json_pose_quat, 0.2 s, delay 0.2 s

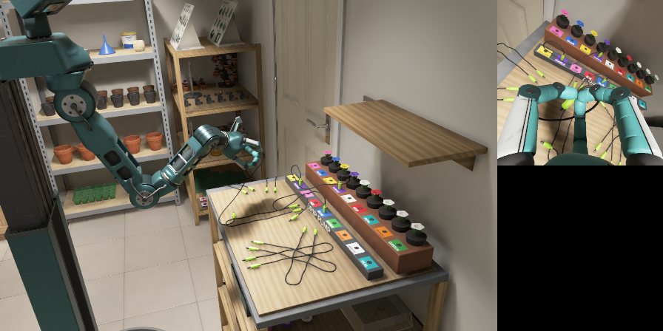R 612 56 225, 82 0 -57, 0 -100 0, 1, tips 0 -14 138, 4 2 137, -8 4 138. Base. Camera 244 -1185 808, 23 87 -43, 96 -28 -5
{"arm": {"position": [0.612, 0.056, 0.225], "rotation": [0.000, -0.886, 0.002, -0.464], "gripper": 0.001, "thumb": [0.000, -0.014, 0.138], "index": [0.004, 0.002, 0.137], "middle": [-0.008, 0.004, 0.138]}, "base": [0.000, 0.000, 0.000]}

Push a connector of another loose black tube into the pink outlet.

{"arm": {"position": [0.617, 0.056, 0.222], "rotation": [0.000, -0.887, 0.002, -0.461], "gripper": 0.000, "thumb": [0.000, -0.005, 0.132], "index": [-0.006, -0.004, 0.129], "middle": [0.004, -0.003, 0.129]}, "base": [0.085, 0.000, 0.000]}
